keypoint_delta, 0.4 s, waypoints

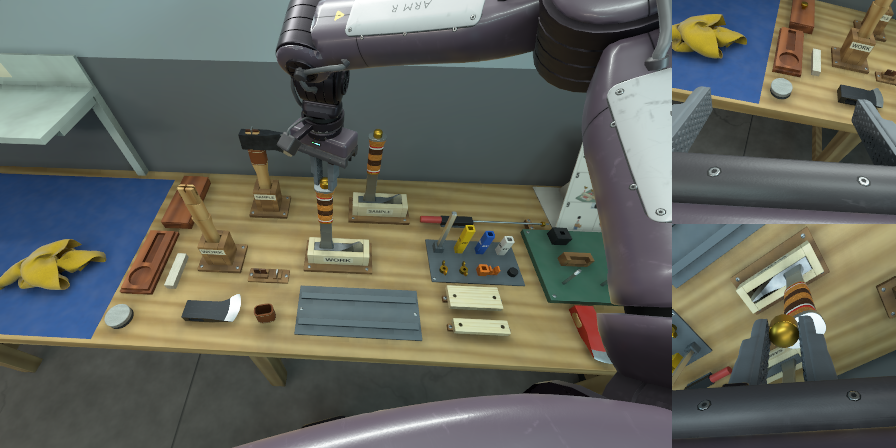R -20 431 445, 0 100 0, -87 0 49, 22. L -572 457 9, 4 42 91, 99 -10 1, 110. Base. Head -13 52. Camera 760, 0 79 61, 100 0 0

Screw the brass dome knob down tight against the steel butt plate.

R497507526496500503503500497 L501499500501500499501500499 B500500500 E503500
